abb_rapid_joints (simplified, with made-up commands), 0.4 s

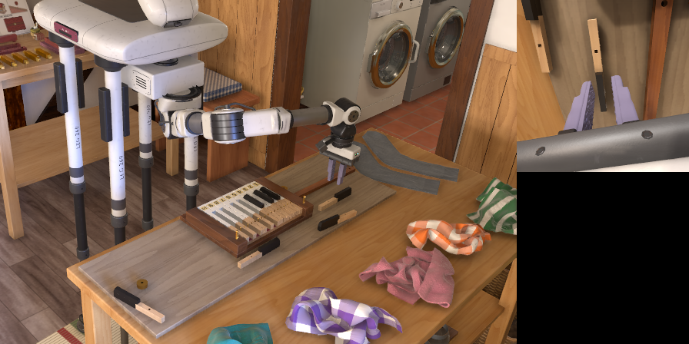R joints 23 112 -90 97 -68 88 157, 690 241 97, -1 -1 -100, -99 -12 1, 22. Torso joints 577. Base. Camera 1625 -1131 1043, -58 64 -50, 71 70 7
MoveAbsJ [22.5,112.4,-90.1,97.1,-67.5,87.7,156.9], v10, fine, tool0;
g_MoveTo 22.1;
Set_torso [577.3];
Set_base [0.0,0.0,0.0];

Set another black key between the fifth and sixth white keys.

MoveAbsJ [19.7,112.0,-92.4,95.0,-68.2,85.7,163.7], v60, fine, tool0;
